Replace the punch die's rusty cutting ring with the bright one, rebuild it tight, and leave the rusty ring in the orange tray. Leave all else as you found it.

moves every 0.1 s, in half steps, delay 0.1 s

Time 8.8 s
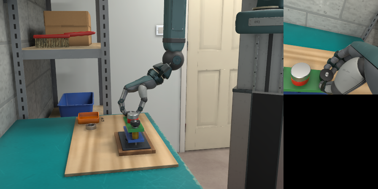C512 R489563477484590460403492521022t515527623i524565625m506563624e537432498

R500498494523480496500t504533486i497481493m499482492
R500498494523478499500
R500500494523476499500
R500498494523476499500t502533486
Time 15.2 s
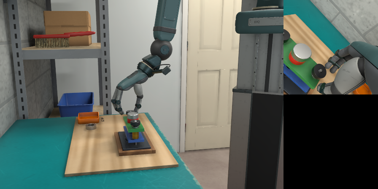C512 R488562482495600498403495475034t515522625i524571625m506571625e539426499

R529500437501484501500
R495502441501488499500i501492499
R465502467
R455498521500508500500i500499500
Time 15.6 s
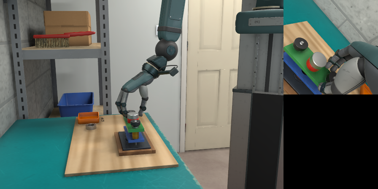C512 R490562472495600499406495468033t515523625i524571625m506572626e540426494

R471500566500514500500t501500500
R506498561499512501500t495504499
R539498526499502501500t496507499
R547500473501492501500t499502499
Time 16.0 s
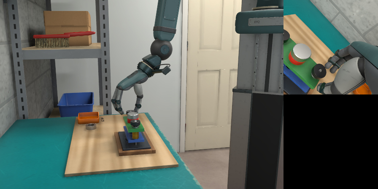C512 R488562482495600498403495475034t515522625i524570625m506571625e539426499

R531500435500484500500t500501500
R495502441501488499500
R464502469501496499500i500496499
R455498521500508500500i500499500
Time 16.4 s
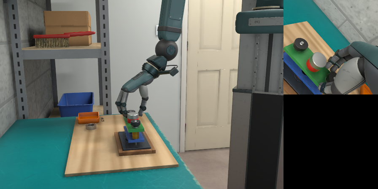C512 R488562472495600499406495468033t515523624i524571625m506571625e540426493

R472500565500516500500
R506498561
R536500529t495507499
R528500488500496500500t499502500
